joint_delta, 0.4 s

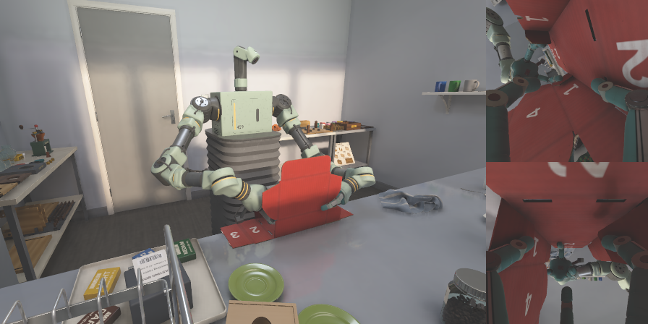R joints 46 36 -49 86 124 -78 -101, 521 -85 846, 1 82 -57, -86 29 41, 101, tips 0 -57 147, 52 30 146, -52 29 147. L joints 35 14 -12 68 123 -105 -39, 550 60 838, 2 -95 -31, -11 31 -94, 81, tips 0 45 147, 42 -24 146, -45 -26 147. Torso joints 344. Base. Camera 1175 -491 1238, -88 38 -27, 40 92 -2

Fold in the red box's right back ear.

R480519502548486519515504t500495500i500501501m500500500 L499490509462516488461501t500505500i500500500m504502500 B500500500
